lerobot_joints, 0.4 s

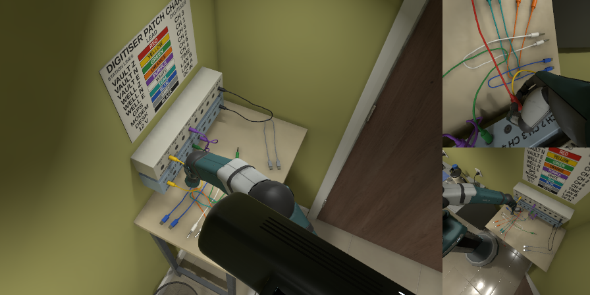R joints -65 49 82 24 -135, 381 605 978, 69 48 -55, -62 0 -78, 1, tips 18 34 106, 18 57 108, 6 45 63. Torso joints 713. Base. Camera -107 192 2004, 49 29 -82, 46 -89 -4
{"j1.pos": -64.9, "j2.pos": 49.2, "j3.pos": 81.6, "j4.pos": 24.5, "j5.pos": -135.4, "grip.pos": 2, "thumb_x.pos": 18.1, "thumb_y.pos": 34.2, "thumb_z.pos": 105.8, "index_x.pos": 18.5, "index_y.pos": 56.8, "index_z.pos": 107.7, "middle_x.pos": 6.3, "middle_y.pos": 44.6, "middle_z.pos": 62.6, "t1.pos": 712.6, "forward.pos": 0.0, "left.pos": 0.0, "turn_left.pos": 0.0}

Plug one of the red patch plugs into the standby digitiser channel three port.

{"j1.pos": -64.9, "j2.pos": 49.2, "j3.pos": 81.5, "j4.pos": 24.5, "j5.pos": -135.3, "grip.pos": 0, "thumb_x.pos": 19.3, "thumb_y.pos": 49.9, "thumb_z.pos": 97.0, "index_x.pos": 22.3, "index_y.pos": 40.6, "index_z.pos": 96.9, "middle_x.pos": 6.2, "middle_y.pos": 44.6, "middle_z.pos": 62.6, "t1.pos": 712.7, "forward.pos": 0.0, "left.pos": 0.0, "turn_left.pos": 0.0}
